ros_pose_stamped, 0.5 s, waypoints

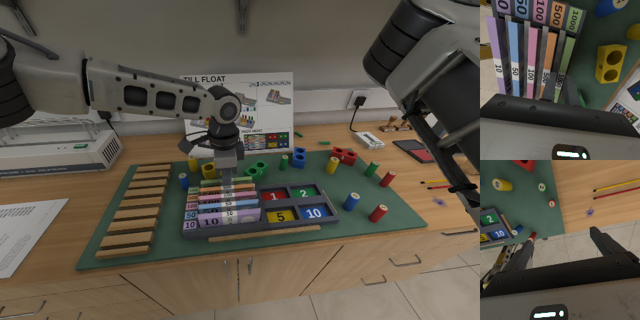R 381 -527 221, 0 0 -100, 0 -100 0, 110. L 450 -18 91, 0 0 -100, 100 -1 0, 16. Base. Camera 124 -11 435, 76 -10 -65, -13 -99 0
right_pose: {position: {x: 0.3811, y: -0.5272, z: 0.2210}, orientation: {x: -1.000, y: 0.000, z: 0.000, w: 0.000}}
right_gripper: {position: 0.1100}
left_pose: {position: {x: 0.4496, y: -0.0182, z: 0.0909}, orientation: {x: -0.712, y: -0.702, z: -0.001, w: 0.001}}
left_gripper: {position: 0.0162}
base: {forward: 0.0000, left: 0.0000, turn_left: 0.000}

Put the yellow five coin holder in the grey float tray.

right_pose: {position: {x: 0.3810, y: -0.5271, z: 0.2214}, orientation: {x: -1.000, y: 0.000, z: 0.000, w: 0.000}}
left_pose: {position: {x: 0.4511, y: -0.0180, z: 0.0998}, orientation: {x: -0.711, y: -0.703, z: 0.000, w: 0.001}}
left_gripper: {position: 0.0161}
base: {forward: -0.0001, left: 0.0000, turn_left: 0.000}
